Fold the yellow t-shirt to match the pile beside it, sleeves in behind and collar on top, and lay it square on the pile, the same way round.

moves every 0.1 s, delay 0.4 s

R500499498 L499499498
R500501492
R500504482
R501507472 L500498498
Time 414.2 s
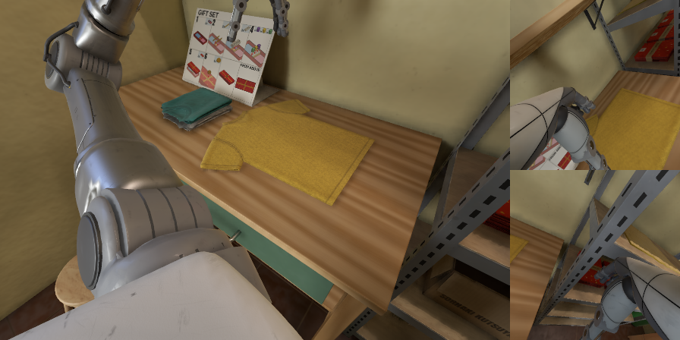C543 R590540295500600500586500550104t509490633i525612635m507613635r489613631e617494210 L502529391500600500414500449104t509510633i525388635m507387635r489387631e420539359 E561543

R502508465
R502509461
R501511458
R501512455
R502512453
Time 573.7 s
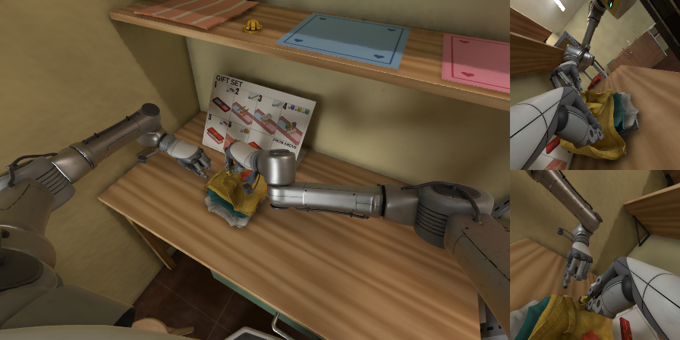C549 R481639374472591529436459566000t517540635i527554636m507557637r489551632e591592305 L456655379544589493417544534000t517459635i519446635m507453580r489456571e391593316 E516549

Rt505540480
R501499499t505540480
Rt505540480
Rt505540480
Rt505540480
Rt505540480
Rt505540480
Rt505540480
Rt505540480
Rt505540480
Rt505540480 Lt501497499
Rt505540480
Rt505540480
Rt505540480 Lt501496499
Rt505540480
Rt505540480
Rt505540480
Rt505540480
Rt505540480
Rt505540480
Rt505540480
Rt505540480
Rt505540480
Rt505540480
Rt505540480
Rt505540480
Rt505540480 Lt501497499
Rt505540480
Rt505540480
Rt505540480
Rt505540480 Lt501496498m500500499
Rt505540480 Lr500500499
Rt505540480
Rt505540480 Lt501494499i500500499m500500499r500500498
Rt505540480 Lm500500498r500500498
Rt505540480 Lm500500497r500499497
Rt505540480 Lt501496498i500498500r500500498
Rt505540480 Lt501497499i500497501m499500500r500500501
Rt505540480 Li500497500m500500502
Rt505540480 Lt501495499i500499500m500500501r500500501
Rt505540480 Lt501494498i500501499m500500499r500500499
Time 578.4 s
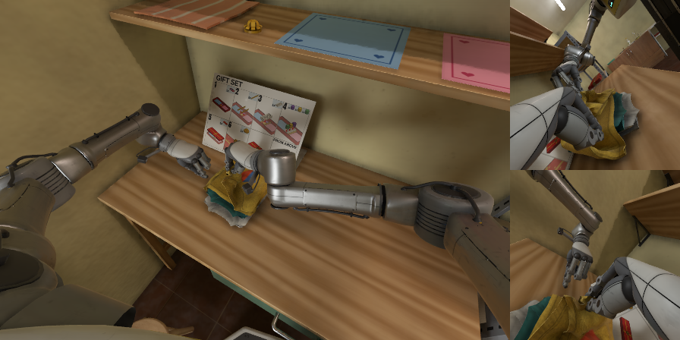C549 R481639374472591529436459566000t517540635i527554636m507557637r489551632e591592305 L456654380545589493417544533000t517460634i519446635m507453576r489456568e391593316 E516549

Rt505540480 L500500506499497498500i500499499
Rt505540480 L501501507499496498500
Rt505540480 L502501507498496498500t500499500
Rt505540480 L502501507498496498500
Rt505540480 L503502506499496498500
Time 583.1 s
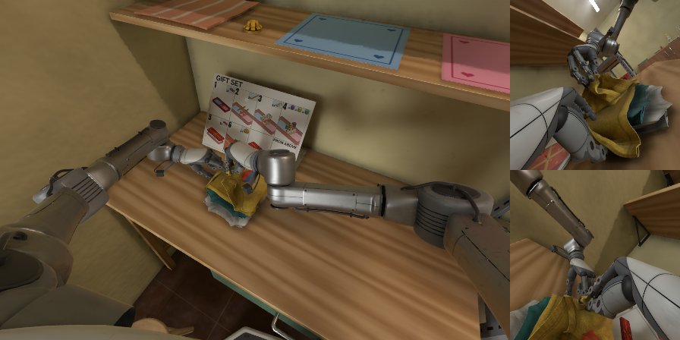C549 R481639374472591529436459566000t517540635i527554636m507557637r489551632e591592305 L466663387563578493423563509032t513483634i517417635m507453580r489456571e403603318 E516549

Rt505540480 L494491494500504499500t500493499i500507499m500500499r500499499
Rt505540480 L495491494500504499500t501482496i502519496m500500497r500500497
Rt505540480 L496490494499504499500t500501500i500499500m499500500r500501500
Rt505540480 L497490495499505499500t499504501i499494501m500500501r500500501
Rt505540480 L498491495500505499500
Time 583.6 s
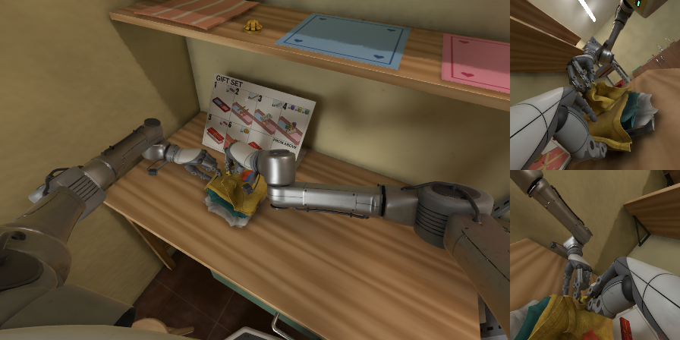C549 R481639374472591529436459566000t517540635i527554636m507557637r489551632e591592305 L462660383564576488425565514026t514479634i517421635m507453581r489457572e402602318 E516549

Rt505540480 L499492496500504499500
Rt505540480
Rt505540480 L500497498500501499500
Rt505540480
Rt505540480
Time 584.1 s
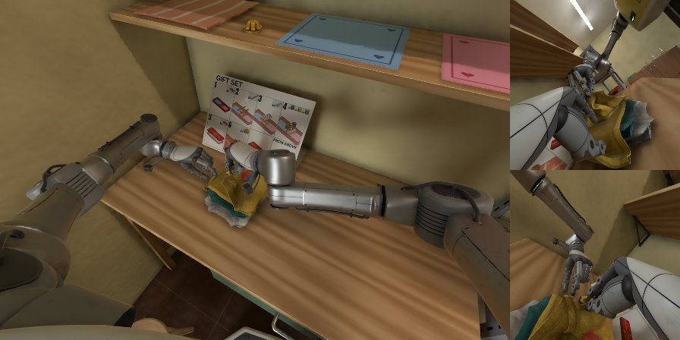C549 R481639374472591529436459566000t517540635i527554636m507557637r489551632e591592305 L460656381564575483428566519022t514476634i516422635m507453580r489457571e401600319 E516549

Rt505540480
Rt505540480
Rt505540480
Rt505540480
Rt505540480
Rt505540480
Rt505540480
Rt505540480
Rt505540480
Rt505540480
Rt505540480
Rt505540480
Rt505540480
Rt505540480
Rt505540480 L501499499500501502500t501496500i500502500
Rt505540480 L501500502501503504500t501494500i500504500
Rt505540480 L501502505502504507500i500504500
Rt505540480 L502504506503502508500t501496500i500504500e510490513
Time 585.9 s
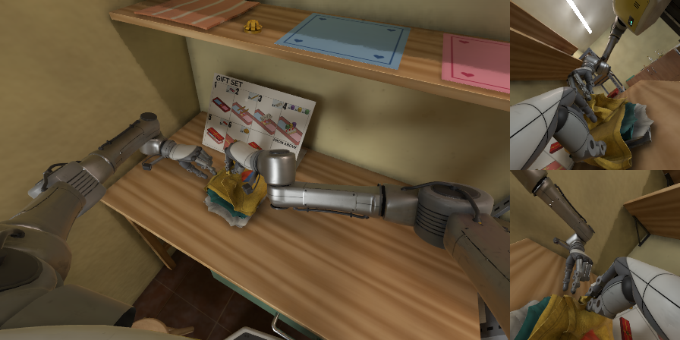C549 R481639374472591529436459566000t517540635i527554636m507557637r489551632e591592305 L459655380565574482429567521024t514477634i516422635m507453580r489456571e402600320 E516549

Rt505540480 L501505506504500509500t500501500i500502500e504492509
Rt505540480 L500506505504500509500t500494499i500507499m500500499r500500499
Rt505540480 L500507504503500509500t500501500i500501500m500499500r500501500
Rt505540480 L500508503503500507500t500498500i500502500r500501500
Rt505540480 L500509502502500505500t500491498i501508498m500500499r500500498
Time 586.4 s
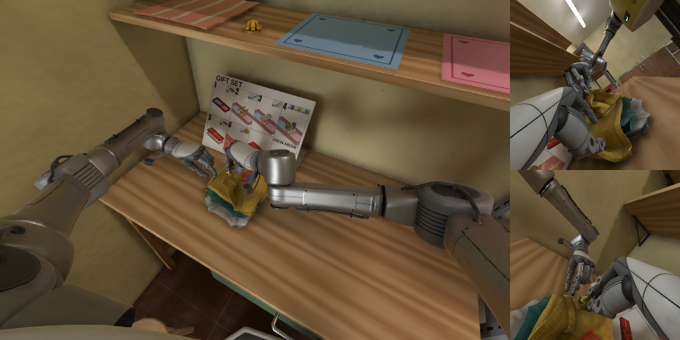C549 R481639374472591529437459566000t517540635i527554636m507557637r489551632e591592305 L459657383556580481424559525015t515471634i516426635m507453580r489456571e404598323 E516549

Rt505540480 L500510501501500504500t500499500i500501500m500500501r500499500
Rt505540480 L500509500501500503500t500494499i500506499m500500499r500499499
Rt505540480 L500508499502500502500t499505501i499495501m500500501r500500501
Rt505540480 L499506499502500502500
Rt505540480 L500504498501500503500
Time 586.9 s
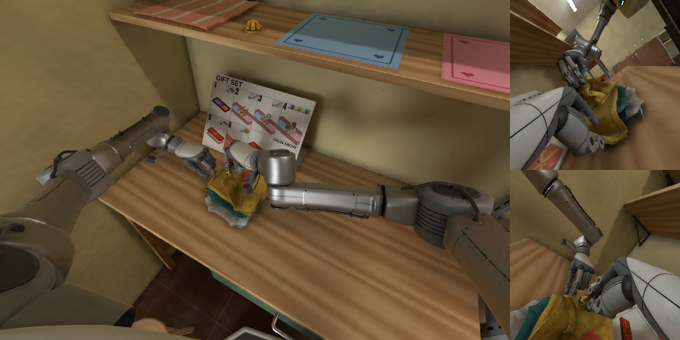C549 R481639374472591529436459566000t517540635i527554636m507557637r489551632e591592305 L458663386546587484417549527007t516466633i517433634m507453579r489457570e406596325 E516549

Rt505540480 L501502498
Rt505540480
Rt505540480
Rt505540480
Rt505540480
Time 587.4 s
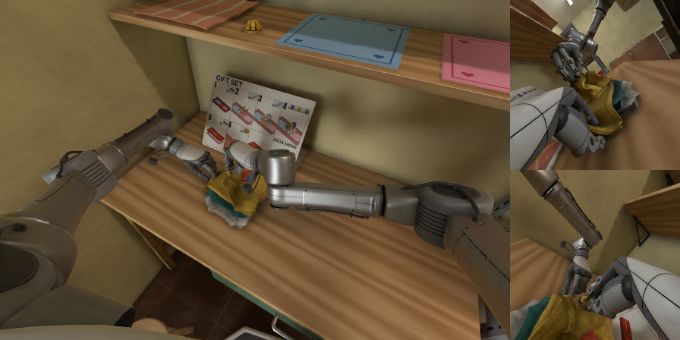C549 R481639374472591529436459566000t517540635i527554636m507557637r489551632e591592305 L458667386543589486415545528012t515469634i516429635m507453580r489457571e408597326 E516549

Rt505540480 L501499499501500503500t500497500i500501500
Rt505540480 L502500499504500509500t501495500i500503500
Rt505540480 L503500499505500512500
Rt505540480 L503499498504499510500t500496500i500503500
Rt505540480 L503499499t500497500i500504500
Rt505540480 L502500498500500499500t500497500
Rt505540480 L503500498498500495500t500497500i500504500
